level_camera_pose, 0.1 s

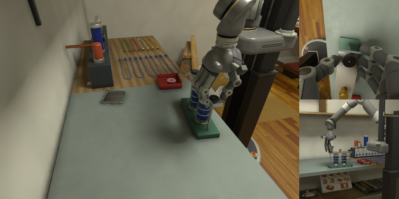R 220 359 550, 0 100 0, -98 0 -20, 42, tips 0 -34 176, 30 32 178, 0 32 178, -30 31 178. Base. Camera 548, -1 56 83, 100 1 0
R555590388500600500402500480042t500500500i500500500m500500500r500500500 B500500500

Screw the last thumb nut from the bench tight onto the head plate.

R555590388500600500422500438042m500500499
